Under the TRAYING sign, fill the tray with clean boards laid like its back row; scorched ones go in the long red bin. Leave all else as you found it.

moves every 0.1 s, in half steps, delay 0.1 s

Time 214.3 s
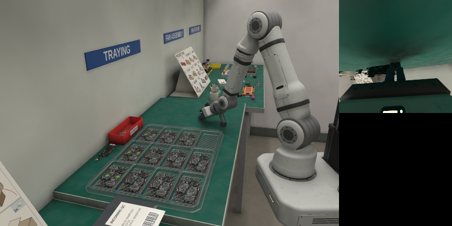C521 R537636576454558567418500443006e587518503

hold
hold
hold
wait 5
R503498495
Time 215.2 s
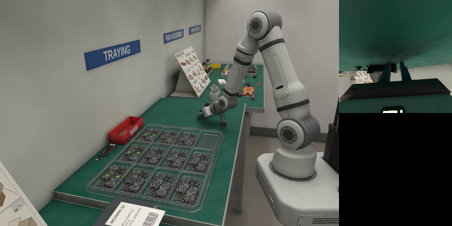C521 R537636576454558567418500443024e587518503

R509496486
R514494480
R515494478
R515496478
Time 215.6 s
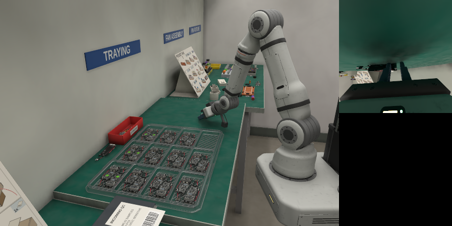C521 R538635573454558567418500443024e588517502

R512494481
R509492489489500494500
R503488500475500485500
R500484508460500474500
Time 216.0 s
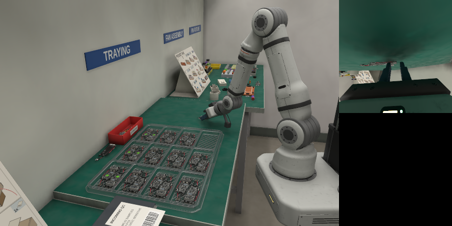C521 R541634570456562564418500443024e592514496

R498484510451500466500
R499486511447500462500
R499488511444498462500
R498494510443492460500
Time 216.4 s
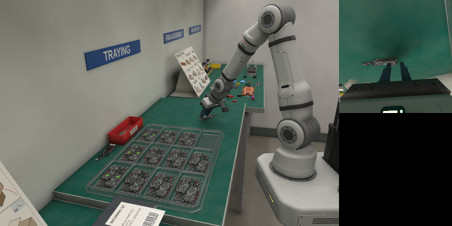C521 R541631572471585544417500444024e594513494

R498498510445484460500
R500504506455484465500
R501504504466488474500
R501504501481494485500
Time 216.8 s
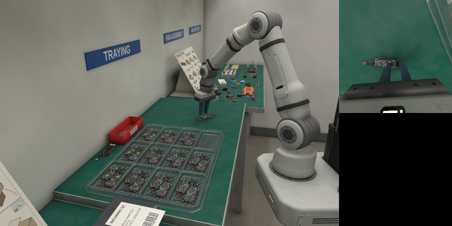C521 R540630574493599509423500437024e587519505

hold
hold
hold
hold
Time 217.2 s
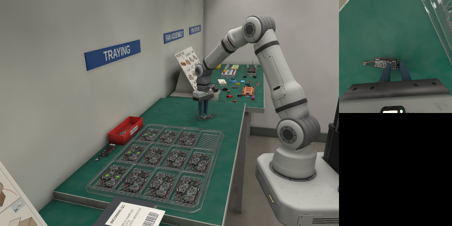C521 R540631574500600500424500435024e584521509

R499508511500514500500
R497514521500526500500
R498520518500524500500
R498520507
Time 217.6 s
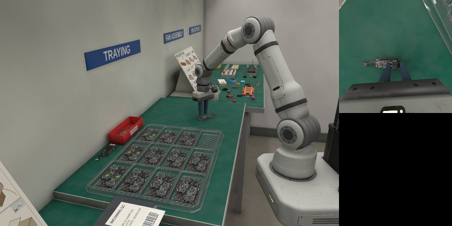C521 R540632576500600500419500442024e583523511

R500520500
R500518500
R500510500
hold
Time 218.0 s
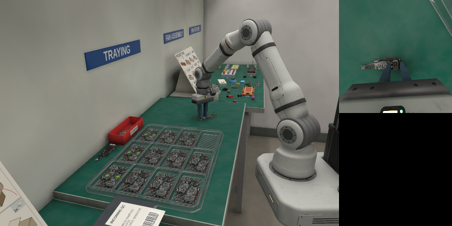C521 R540636577500600500416500446024e582524513

hold
R500500500500500500484
hold
hold
